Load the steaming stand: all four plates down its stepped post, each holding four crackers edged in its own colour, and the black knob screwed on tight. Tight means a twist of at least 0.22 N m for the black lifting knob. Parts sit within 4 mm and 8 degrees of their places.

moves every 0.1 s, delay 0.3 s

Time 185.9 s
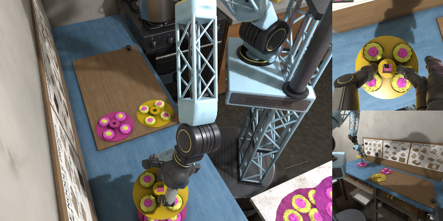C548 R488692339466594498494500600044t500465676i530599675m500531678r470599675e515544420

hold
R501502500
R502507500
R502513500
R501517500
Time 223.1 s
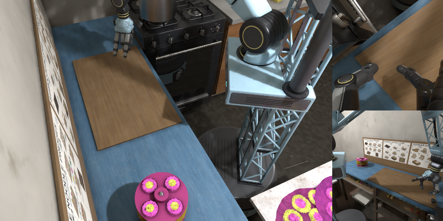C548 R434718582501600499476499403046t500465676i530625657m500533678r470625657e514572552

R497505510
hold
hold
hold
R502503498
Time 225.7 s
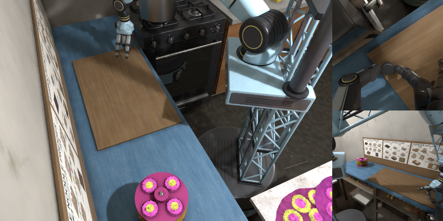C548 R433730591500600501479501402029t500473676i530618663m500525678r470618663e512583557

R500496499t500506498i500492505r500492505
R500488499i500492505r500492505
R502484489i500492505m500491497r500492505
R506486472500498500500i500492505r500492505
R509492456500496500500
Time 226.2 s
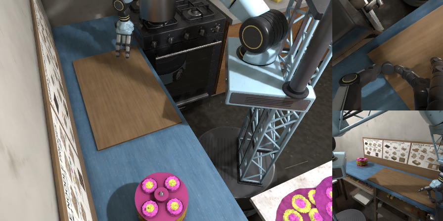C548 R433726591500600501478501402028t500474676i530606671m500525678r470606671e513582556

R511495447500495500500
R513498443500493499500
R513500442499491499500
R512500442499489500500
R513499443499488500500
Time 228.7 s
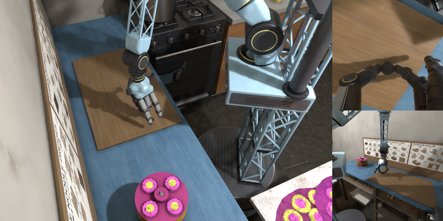C548 R464721446499600501573501432028t500474676i530599675m500525678r470599675e498546480

R512477447500487499500
R511472449499486500500
R510470451499486500500
R510468452499487500500
R509468453500487500500
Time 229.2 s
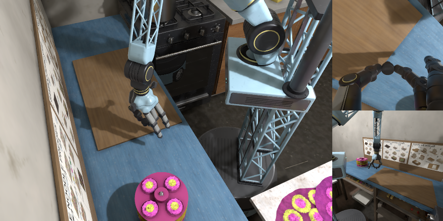C548 R470711421499600500586501449028t500474676i530599675m500525678r470599675e502541469

R510468453500487499500
R510469451499487499500
R510472450499487500500
R511478448500487500500
R512486445500487500500
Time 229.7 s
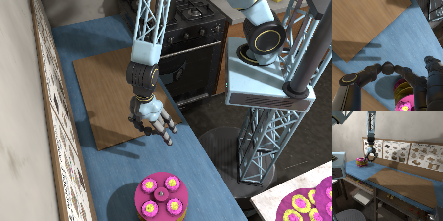C548 R475692393500600500596500474028t500474676i530599675m500525678r470599675e508537464

R512494444500487499500
R512499443500488500500
R512503443499490500500
R513504442499492500500
R512503446499494500500
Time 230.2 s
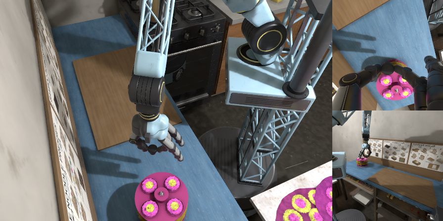C548 R481687368500600500600500494028t500474676i530599675m500525678r470599675e504541450

R511502450499496501500
R509502460499497501500
R506502472
R503501484
hold
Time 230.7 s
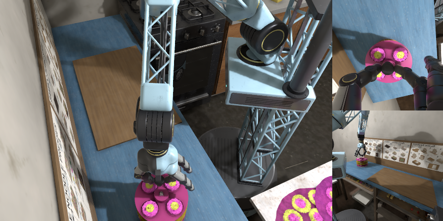C548 R487689341500600500600500505028t500474676i530599675m500525678r470599675e501550432

hold
hold
hold
hold
R500501502
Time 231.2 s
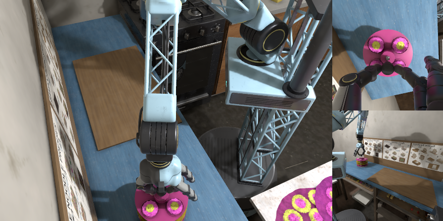C548 R488689336499600500600501505028t500474676i530599675m500525678r470599675e501552429

R499503503
R499503504501500499500
R500503504
R500504503
R500505503
R500505502
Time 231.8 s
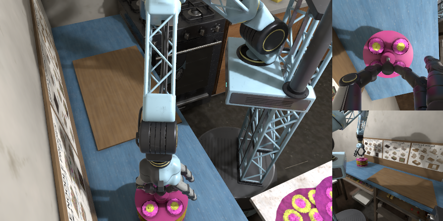C548 R487690338500600500600500505028t500474676i530599675m500525678r470599675e500552430

R500505501
R500504500
R500505500
R500505501
R500505501
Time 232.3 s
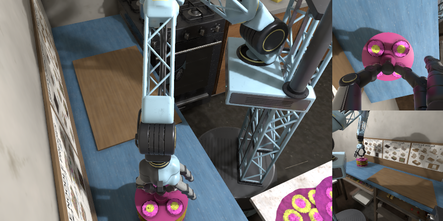C548 R487693339500600500600500505028t500474676i530599675m500525678r470599675e499554429

hold
R500499500
hold
hold
hold
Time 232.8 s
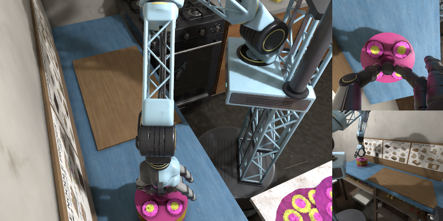C548 R487695339500600500600500505028t500474676i530599675m500525678r470599675e499554429

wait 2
R500499500500520500500i500501499m500489496r500501499
R500499500500541500500t500506498m500487496
R500499500500550500500i500500499r500500499
R500500500500550500500t500507498i500498501r500498501
R500500500500550500500i500497501m500488496r500496501
R500499500500550500500i500496502r500496502
R500499500500551500500
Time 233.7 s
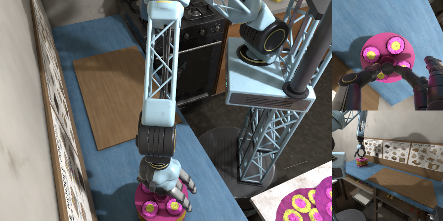C548 R487695339501600500588499452028t500474676i530599675m500525678r470599675e506549424

R500500500500552500500
R500500500501552500500
R500500500501552500500
R500500500500552500500
R500499500500553501500
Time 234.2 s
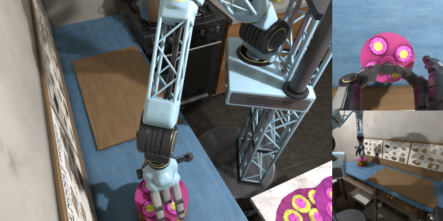C548 R488695339501600499513499401028t500474676i530595677m500525678r470595677e517545416

R500500500500553501500
R500500500500552500500
R500499500500552500500
R500500500500552500500
R501500500500552501500
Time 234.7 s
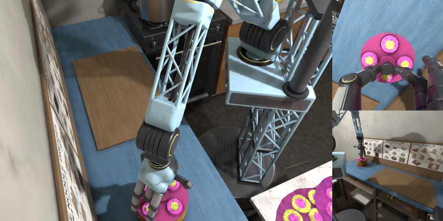C548 R488695339500600499420500439028t500473676i530594677m500524677r470594677e528542408

R500500500500553501500
R500500499500553500500
R500500499500552500500
R500500499501552500500
R500500499501552500500
